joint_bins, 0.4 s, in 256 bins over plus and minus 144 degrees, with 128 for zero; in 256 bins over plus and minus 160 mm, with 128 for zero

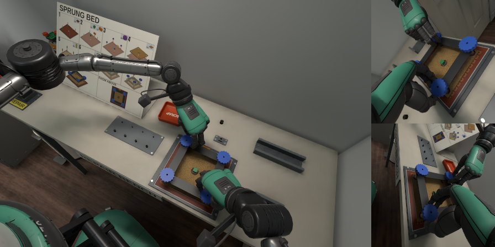R joints 78 77 -72 123 102 -57 -28, 415 -188 58, 1 0 -100, 37 93 1, 34, tips 15 22 124, 24 72 126, 6 71 125, -9 41 60, -21 40 54. L joints 97 24 -93 77 120 -63 -56, 515 -35 56, 1 -1 -100, 19 98 -1, 21, tips 5 -32 122, 22 -72 126, 6 -64 124, -10 -43 56, -22 -42 51. Torso joints 252. Base. Camera 257 -211 603, 45 34 -83, 65 -76 4

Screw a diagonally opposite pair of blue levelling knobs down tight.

128 128 128 128 128 128 128 52 128 128 128 128 128 128 128 127 127 128 128 127 128 129 125 128 128 128 127 128 128 128 15 128 128 128 128 128 128 128 128 128 128 128 128 128 128 128 128 128 128 128
